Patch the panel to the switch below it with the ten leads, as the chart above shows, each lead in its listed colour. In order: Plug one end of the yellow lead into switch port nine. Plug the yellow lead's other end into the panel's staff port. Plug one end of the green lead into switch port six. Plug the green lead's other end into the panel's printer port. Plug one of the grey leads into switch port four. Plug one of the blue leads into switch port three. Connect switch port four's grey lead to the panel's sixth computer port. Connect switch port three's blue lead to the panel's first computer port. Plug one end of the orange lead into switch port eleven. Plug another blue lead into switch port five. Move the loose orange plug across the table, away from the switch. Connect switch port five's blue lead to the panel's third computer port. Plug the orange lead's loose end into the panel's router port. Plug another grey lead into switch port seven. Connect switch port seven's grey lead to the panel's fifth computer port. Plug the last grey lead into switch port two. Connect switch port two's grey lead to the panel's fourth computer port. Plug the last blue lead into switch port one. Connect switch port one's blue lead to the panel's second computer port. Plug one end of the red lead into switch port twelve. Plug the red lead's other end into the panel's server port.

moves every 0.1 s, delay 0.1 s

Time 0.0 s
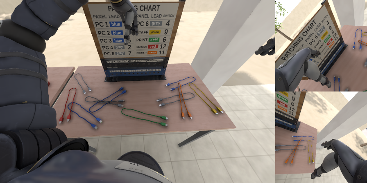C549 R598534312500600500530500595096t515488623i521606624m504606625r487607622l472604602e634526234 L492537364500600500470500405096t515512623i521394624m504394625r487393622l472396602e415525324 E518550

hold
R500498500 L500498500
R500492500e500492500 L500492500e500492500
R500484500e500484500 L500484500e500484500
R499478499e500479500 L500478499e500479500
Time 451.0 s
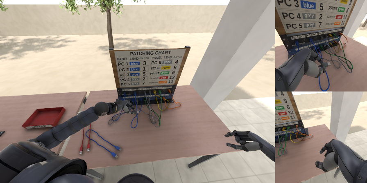C541 R612617295443577529546500589017t515524624i515570625m506543574r490540566l479539560e609609187 L493626344566575493490500400004t517466624i515440626m507455563r490457556l478459551e392606278 E520542

L507496512500481501500t500492498i501508497
L506496509501480500500t500491497i501509497
L506497507500480500500t501489497i502511497
L506497507500481501500t501487496i502512496
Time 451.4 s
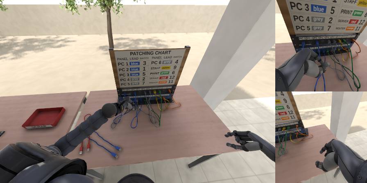C541 R612617295443577529546500589017t515524624i515570625m506543574r490540566l479539560e609609187 L496624349565575513520500402004t517466624i516440625m507455563r490457556l478459551e406618276 E520542

L506498508500481501500t501486495i502515495
L506499508500481501500t500492498i501509497
L506498508500481501500t500493498i501508498
L505497508500481500500
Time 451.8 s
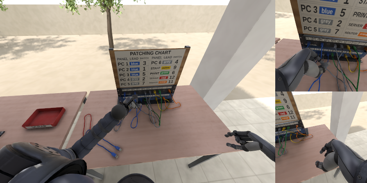C541 R612617295443577529546500589017t515524624i515570625m506543574r490540566l479539560e609609187 L498623354558576530547500412004t517466624i516440625m507455563r490457556l478459551e422627276 E520542

L505498509500481500500
L506498509500481501500i501508497e534503507
L506498509500481501500e530499512
L505498509500481501500e524496518
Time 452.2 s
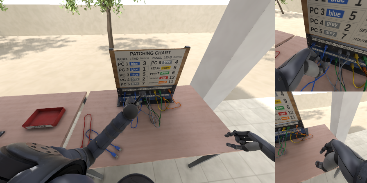C541 R612617295443577529546500589017t515524624i515570625m506543574r490540566l479539560e609609187 L500622358547576546570500429004t517466624i516440625m507455563r490457556l478459551e438630278 E520542

L505499510500482500500e525496517
L505499510500481500500e530496513
L506499509499481500500
L506499510499481501500
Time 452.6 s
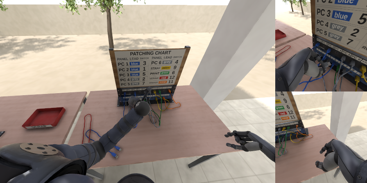C541 R612617295443577529546500589017t515524624i515570625m506543574r490540566l479539560e609609187 L502622363532576557588500452004t517466624i516440625m507455563r490457556l478459551e450629285 E520542

L505499511500481501500
L504499511500481500500
L504500510500481500500e526487513
L504501511500481500500e525486515
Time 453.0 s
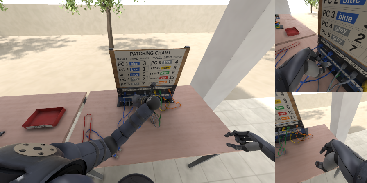C541 R612617295443577529546500589017t515524624i515570625m506543574r490540566l479539560e609609187 L503621368514576563598500479004t517466624i516440625m507455563r490457556l478459551e465625289 E520542

L504501512500481500500e531486508
L504502512499483500500e535486502
L503504516499487500500e523485508
L502506521500492500500e508485517
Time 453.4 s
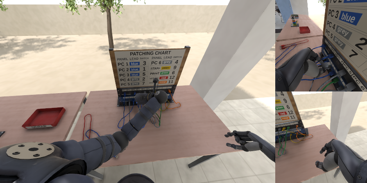C541 R612617295443577529546500589017t515524624i515570625m506543574r490540566l479539560e609609187 L504622373496577564600500506004t516466624i516440625m507455563r490457556l478459551e478619293 E520542

L499505519t501491497i502509497e500489517
L498502514e496493512
L499500508t501492498i501508498e495495509
L500499503e496497506
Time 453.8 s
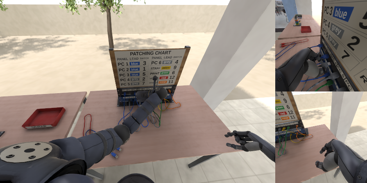C541 R612617295443577529546500589017t515524624i515570625m506543574r490540566l479539560e609609187 L504624380493577564599500511004t517466624i516440625m507455563r490457556l478459551e479614299 E520542

Le497499503
hold
hold
hold
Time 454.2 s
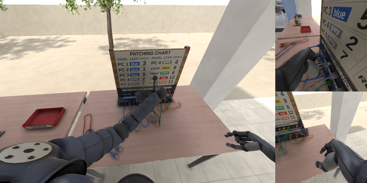C541 R612617295443577529546500589017t515524624i515570625m506543574r490540566l479539560e609609187 L504624381493577564599500510004t517466624i516440625m507455563r490457556l478459551e478613301 E520542

hold
L501500500
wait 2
L500499501
L500499503e498497505
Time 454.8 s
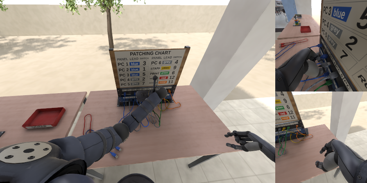C541 R612617295443577529546500589017t515524624i515570625m506543574r490540566l479539560e609609187 L504624381493577564599500510004t517466624i516440625m507455563r490457556l478459551e478613301 E520542

L500500504e497496507
L500501506e497496507
L500500506e498495507
L500499507e497495508
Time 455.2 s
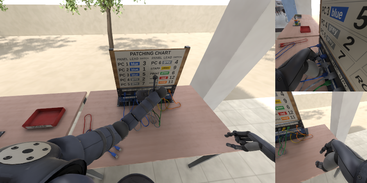C541 R612617295443577529546500589017t515524624i515570625m506543574r490540566l479539560e609609187 L505624383493577564599500510004t516466624i516440625m507455563r490457556l478459551e477612303 E520542

L500500508t502491497i502511496e498495508
Lt503489497i502513496e499496505
Lt503487496i502514495
Lt504485495i503516494
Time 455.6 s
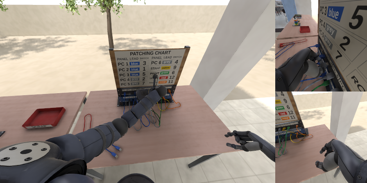C541 R612617295443577529546500589017t515524624i515570625m506543574r490540566l479539560e609609187 L505624384493577564599500511004t515466624i516440625m507455563r490457556l478459551e476610306 E520542

Lt503484494i503518493
Lt503483494
L499500503i503518493
Lt504483494
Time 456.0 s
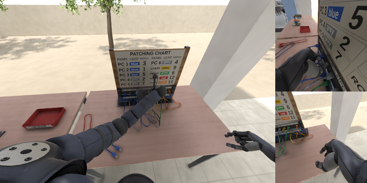C541 R612617295443577529546500589017t515524624i515570625m506543574r490540566l479539560e609609187 L505624385493577564599500511003t515465624i516440625m507455563r490457556l478459551e476610306 E520542

L500500504500500502500
L500500505500500504500
L499500506501500498500
L498500505501500492500e491501504
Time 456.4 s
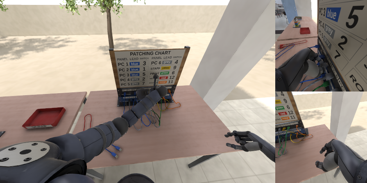C541 R612617295443577529546500589017t515524624i515570625m506543574r490540566l479539560e609609187 L505624385491577564599503511003t516465624i516440625m507455563r490457556l478459551e477609307 E520542

L498500505500500496500e492498506
L499500506500500502500
L500501505500500503500
L500501505
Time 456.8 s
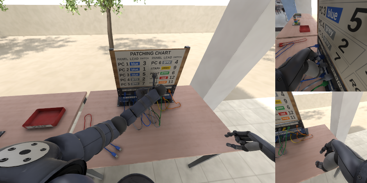C541 R612617296443577530546500589017t515524624i515570625m506543574r490540566l479539560e609609188 L505623386493577564599500511003t515465624i516440625m507455563r490457556l478459551e475608308 E520542

hold
hold
L499501503t503492498i501509497
L500501501t500499500i500500501e502503496
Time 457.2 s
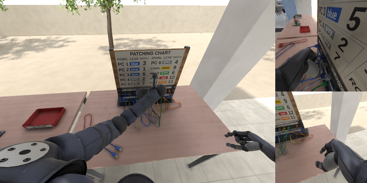C541 R612617296443577530546500589017t515524624i515570625m506543574r490540566l479539560e609609188 L504623386493577564599500511003t515465624i516440625m507455563r490457556l478459551e475608309 E520542

Lt500501500i500499500
L500501500t500502500i500498500
L500503492501500500500e503508489
L501503485502500500500e505514482
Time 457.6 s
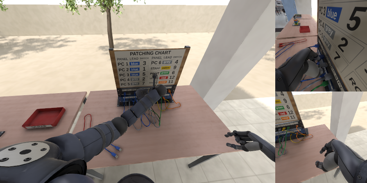C541 R612617295443577529546500589017t515524624i515570625m506543574r490540566l479539560e609609187 L504623385493576564599500511007t515467624i515437626m507455563r490457556l478459551e476609307 E520542

L501502488e503510487
L500500495e501503495
Lt500501500m500500502r500502503l500501501
Lt501502500m500501507r500502506l501502505
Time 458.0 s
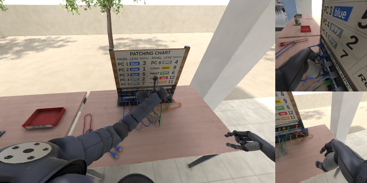C541 R612617295443577529546500589017t515524624i515570625m506543574r490540566l479539560e609609187 L505624381493576565599500511007t515468624i515437626m507455563r490457556l478459551e477613302 E520542

Lm500501505r500501505l500501504
Li500499500m499501507r500500503l501501506
Lm499500505r500500502
Lt499496500i500505500m499500505r500501505l501501504
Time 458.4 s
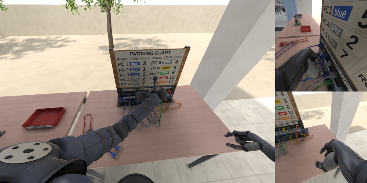C541 R612617295443577529546500589017t515524624i515570625m506543574r490540566l479539560e609609187 L505624381493576565599500511009t515470624i515436626m506457570r490459561l478461556e477613302 E520542

L499500501m500500503
Li501506500
L499500501t500497501i501506500
Lt500497501i500501500
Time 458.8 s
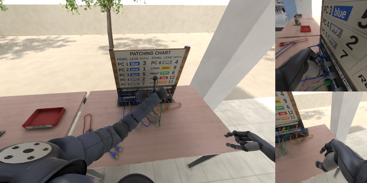C541 R612617295443577529546500589017t515524624i515570625m506543574r490540566l479539560e609609187 L505625381493576565599500511002t515466624i516441626m506457574r490460566l479461559e477613302 E520542

Lt501496500
Lt501495498i501508498
Lt501494497i502511497m500500498r500500498l500499499
L500500502t501493498i502511497m500500497l500499498
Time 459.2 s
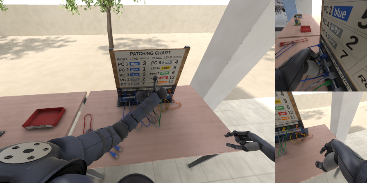C541 R612617295443577529546500589017t515524624i515570625m506543574r490540566l479539560e609609187 L504624381493576565599500511000t515464624i516443626m506457574r490460566l479461559e477613302 E520542

L500500505t501492498i502511497r500500497e497496506
L501500509t502491497i502511496m500500497l500500498e497494510
L501500513t502490497i502513496m500500497r500499498l500500498e498492510
L501500516t502489497i502515495r500499498e499491510
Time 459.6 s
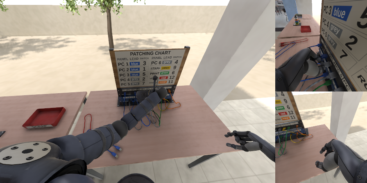C541 R612617296443577530546500589017t515524624i515570625m506543574r490540566l479539560e609609188 L505624383493576565599500511000t514462624i516443626m506456570r490460563l479460557e476612305 E520542

L501500518t503488496i503516494m500500498l500499498e499490510
L501501516t503487496i503518494r499499498e499493508
Lt503486495i504519493m500500498
Lt503485495i504521492r500499498l500500499
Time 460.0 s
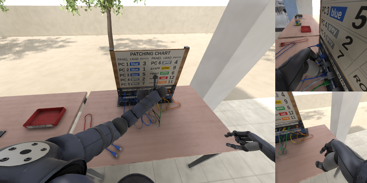C541 R612617296443576530546500589017t515524624i515570625m506543574r490540566l479539560e609609189 L505624385492576564599500512000t514461624i516443627m506456568r490459561l478459555e476609309 E520542

Lt503484494i504522491m500499498
Lt502483493i502524490r500500498l501500499
hold
hold
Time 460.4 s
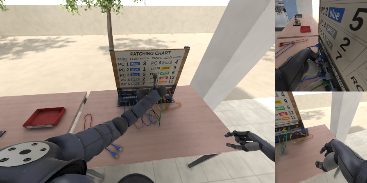C541 R612617296443577530546500589017t515524624i515570625m506543574r490540566l479539560e609609188 L505624385492576565599500512000t508461623i516440627m506456566r490458559l479460554e476609308 E520542

Lt509482494i505528489m500500499r500499499l500499499
Lt509481493
L500504503t509486495i504523491m500501500r500500501l501500500
L500504494t508499499i502509496m500500502r500502503l500500502e502511487
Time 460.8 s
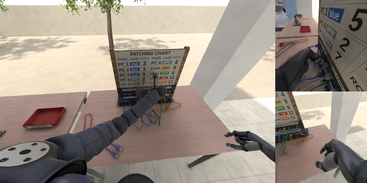C541 R612617296443577530546500589017t515524624i515570625m506543574r490540566l479539560e609609188 L505623386493576565599500512000t508461623i515440627m506455565r490458558l478459553e476609308 E520542

L501502490t507511501i500494498m500502505r500501503l501502505e507512482
L502498489t505513501i500489499m500501507r500501506l500501503e508509485
L501491490501506500500t502513501i499486499e495509492
L499489489501514500500t500507500i499493500m500499503r500501504l500500502e480512496
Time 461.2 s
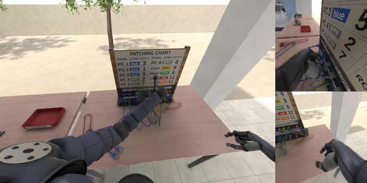C541 R612617295443577529546501589017t515524624i515570625m506543574r490540566l479539560e609609187 L505623381494576565600500510012t515472624i516434625m506457571r490459563l479460557e478612302 E520542

L497489490500518500500t500502500m500499502r500500502e473513496
L496490489500519500500
L497490488501519500500i500501500l500500501
L498490488501519500500
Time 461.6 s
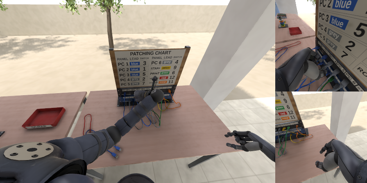C541 R612617295443577529546500589017t515524624i515570625m506543574r490540566l479539560e609609187 L505618376512575565599499483019t515476624i515430625m507456574r490460566l479460558e468618299 E520542

L498491488500518500500
L496491488500518500500
L495493488501519500500l501501501e470506496
L494494487501519500500e468504495
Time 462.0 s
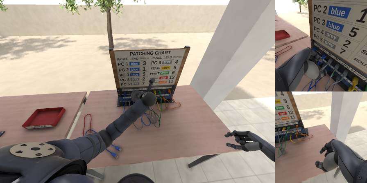C541 R612617295443577529546500589017t515524624i515570625m506543574r490540566l479539560e609609187 L504614370529575560590500456018t515476624i515430625m507456574r490460566l478460559e457622296 E520542

L494495487500519500500e468503493
L493496487500519499500e468502492
L492498488500519499500e465502491
L490499489500519500500e463500491
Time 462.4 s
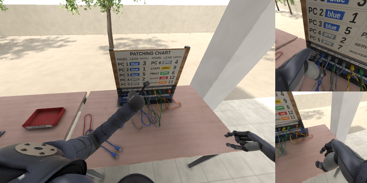C541 R612617295443577529546500589017t515524624i515570625m506543574r490540566l479539560e609609187 L502612364546574549573500432018t515476624i515430625m507456574r490460566l479461560e443624293 E520542

L488500490500519500500e460497491
L486500491500518499500e458494490
L485500494501518499500
L485500496501519499500
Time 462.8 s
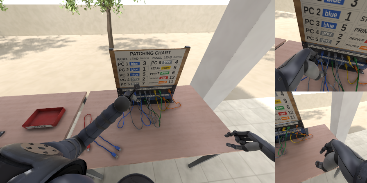C541 R612617295443577529546500589017t515524624i515570625m506543574r490540566l479539560e609609187 L498612359558574534551500414018t515476624i515430625m507456574r490460566l479461560e426623289 E520542

L484501497500519500500
L483500499500519500500
L488500500500513499500
L495500500
